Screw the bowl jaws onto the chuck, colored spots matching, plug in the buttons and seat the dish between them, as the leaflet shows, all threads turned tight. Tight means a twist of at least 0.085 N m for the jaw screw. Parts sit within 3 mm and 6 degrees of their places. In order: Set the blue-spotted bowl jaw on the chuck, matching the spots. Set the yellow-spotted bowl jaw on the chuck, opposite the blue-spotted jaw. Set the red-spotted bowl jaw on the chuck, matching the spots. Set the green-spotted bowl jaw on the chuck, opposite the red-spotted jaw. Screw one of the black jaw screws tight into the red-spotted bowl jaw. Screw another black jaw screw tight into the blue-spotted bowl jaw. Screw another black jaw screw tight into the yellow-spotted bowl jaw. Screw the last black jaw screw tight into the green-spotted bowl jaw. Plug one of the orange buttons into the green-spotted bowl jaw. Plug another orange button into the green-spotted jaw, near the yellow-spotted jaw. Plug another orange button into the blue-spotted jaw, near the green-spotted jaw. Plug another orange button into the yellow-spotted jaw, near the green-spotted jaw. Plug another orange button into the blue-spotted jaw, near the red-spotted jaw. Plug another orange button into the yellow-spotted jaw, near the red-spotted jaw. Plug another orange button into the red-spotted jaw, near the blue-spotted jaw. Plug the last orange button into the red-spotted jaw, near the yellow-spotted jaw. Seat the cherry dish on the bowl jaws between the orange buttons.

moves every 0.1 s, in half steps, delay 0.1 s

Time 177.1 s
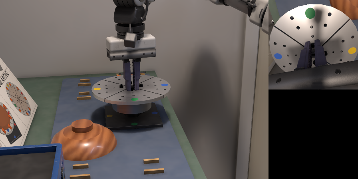C520 R498586486500600500401500487009e553530558

R497498503500624500500
R498498504501626501500e506482497
R497498503503624500500e501492499
R497498503501624499500e500498500
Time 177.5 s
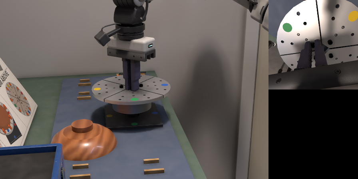C520 R498586486500600500426500567009e554524557

R497498503500624500500e500500500
R498498504501626501500
R498498504501626501500e500500500
R498496504500624500500e500502500
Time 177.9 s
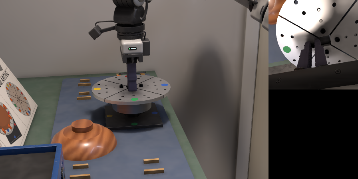C520 R498586486500600500503500600009e554523556

R497496503500624500500e499506501
R497496503501624499500e499500499
R497496503501624499500
R497496503501624499500e500498500
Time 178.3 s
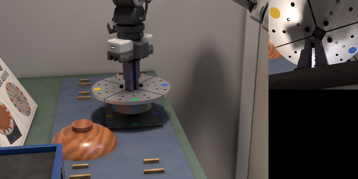C520 R498586487501600500577500563009e554525557

R497496503501622501500e501498501
R497496503501604501500
R497496503501576501510
R497496503501520501507
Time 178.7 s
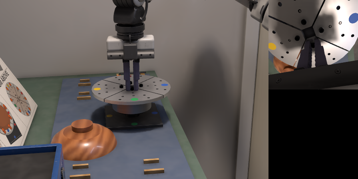C520 R498586487500600500600500492009e554523556

R497496503500464500500
R499498501500418500500
R501500499501392501500
R501500499501380501500e488544508
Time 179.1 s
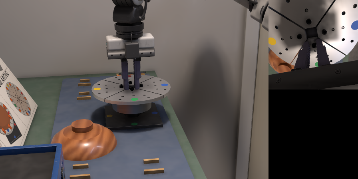C520 R497586487500600500597500523016e554524557

R500500500500378500500
R500502500500380500500
R500500500500380500500
R500500500501378501500
